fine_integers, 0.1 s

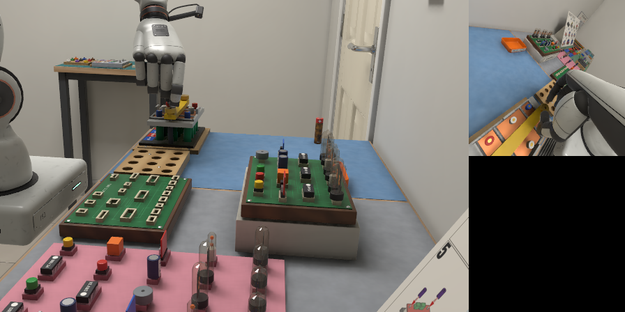R 375 204 102, 0 0 -100, 37 -93 0, 15, tips 25 41 155, 24 93 156, 9 61 103, -14 57 89, -31 56 81. Base. Camera 610 -862 338, -8 95 -31, 100 9 4
37482,20438,10215,30855,5859,41,1490,2462,4095,15451,2449,9290,15621,877,6139,10276,-1406,5749,8943,-3066,5589,8100,0,0,0

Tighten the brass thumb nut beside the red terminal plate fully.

37498,22387,12210,29954,9419,28,1505,2460,4051,15456,2443,9213,15612,875,6200,10460,-1406,5749,9219,-3019,5591,8343,-14,-2,2
